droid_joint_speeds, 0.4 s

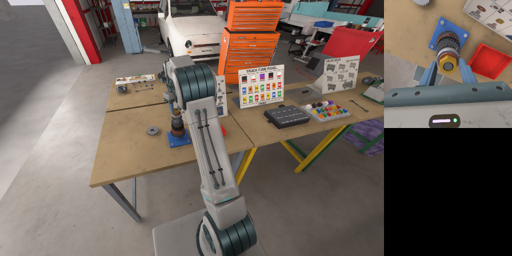R joints -5 35 -8 76 5 70 147, 646 -6 236, -1 0 -100, 48 -87 0, 44. Torso joints 548. Camera 1 123 724, 68 -23 -69, -33 -95 0

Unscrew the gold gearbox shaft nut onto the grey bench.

[0.00, 0.00, 0.00, 0.00, 0.00, 0.00, 0.01, 0.81, 0.000]
